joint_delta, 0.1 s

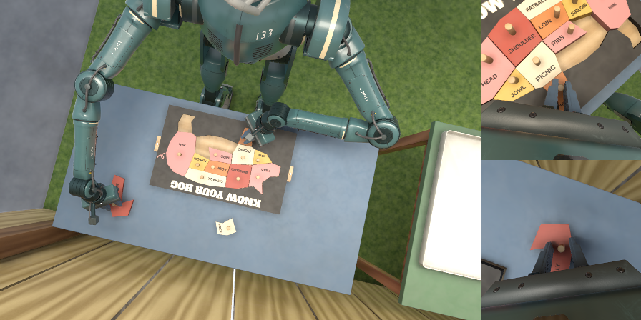R joints 76 30 -96 34 -76 56 -33, 664 -331 29, 28 17 -94, 54 -84 1, 32. L joints 68 48 -108 133 -149 56 52, 328 73 41, 33 -39 -86, -77 -64 0, 12. Torso joints 462. Base. Camera 500 84 1245, -8 -1 -100, -23 97 1

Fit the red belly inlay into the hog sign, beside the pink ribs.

R499499500498500499499476 L492498498495491498501495 B500500500
